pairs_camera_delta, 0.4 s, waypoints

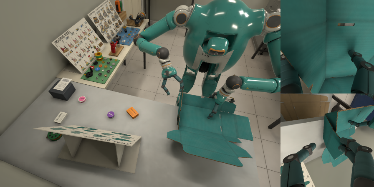R 207 -15 881, 31 94 10, 87 -25 -42, 61, tips 0 -39 145, 12 41 147, -12 37 147. L 438 97 925, -20 66 72, -28 67 -69, 111, tips 0 66 145, 12 -63 147, -12 -63 147. Base. Camera 1580, -4 -64 -77

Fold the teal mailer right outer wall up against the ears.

R: position x=-82 y=+11 z=+51 rotation rx=-4.0 ry=+0.9 rz=-2.5 grip=-1 thumb thumb_x=+0 thumb_y=+0 thumb_z=+0 index index_x=+0 index_y=-4 index_z=-1 middle middle_x=+0 middle_y=+1 middle_z=+0 | L: position x=+3 y=+2 z=+8 rotation rx=+2.2 ry=+0.6 rz=-0.5 grip=-17 thumb thumb_x=+0 thumb_y=-18 thumb_z=+2 index index_x=+0 index_y=+1 index_z=+0 middle middle_x=+0 middle_y=+0 middle_z=+0
